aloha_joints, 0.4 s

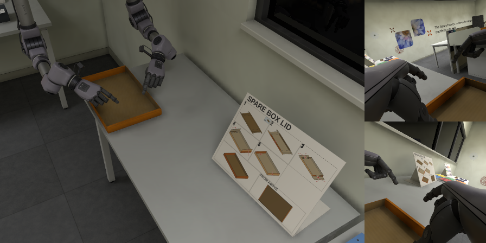R joints -2 1 91 -128 49 144, 483 -45 867, 14 50 -85, 89 32 34, 64, tips 15 -7 124, 25 100 125, 5 43 74, -11 40 66, -27 38 60. L joints -2 14 90 -113 48 142, 481 132 868, 15 -50 -85, -89 31 -34, 65, tips 15 8 124, 25 -101 125, 5 -44 74, -11 -40 66, -27 -37 59. Torso joints 499. Camera 1669 -353 1786, -66 37 -66, 49 87 0
[-0.043, 0.240, 1.566, -1.976, 0.832, 2.478, 0.68, 0.015, 0.008, 0.124, 0.025, -0.101, 0.125, 0.005, -0.044, 0.074, -0.011, -0.040, 0.066, -0.027, -0.037, 0.059, -0.032, 0.012, 1.592, -2.229, 0.857, 2.514, 0.67, 0.015, -0.007, 0.124, 0.025, 0.100, 0.125, 0.005, 0.043, 0.074, -0.011, 0.040, 0.066, -0.027, 0.038, 0.060, 0.499]

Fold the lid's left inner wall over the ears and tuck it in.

[-0.194, 0.407, 1.757, -1.652, 0.810, 2.273, 0.74, 0.015, 0.012, 0.123, 0.026, -0.104, 0.125, 0.005, -0.044, 0.074, -0.011, -0.040, 0.066, -0.027, -0.037, 0.060, -0.163, 0.144, 1.807, -1.965, 0.898, 2.362, 0.74, 0.015, -0.012, 0.124, 0.026, 0.105, 0.125, 0.005, 0.044, 0.074, -0.011, 0.040, 0.067, -0.027, 0.038, 0.060, 0.499]
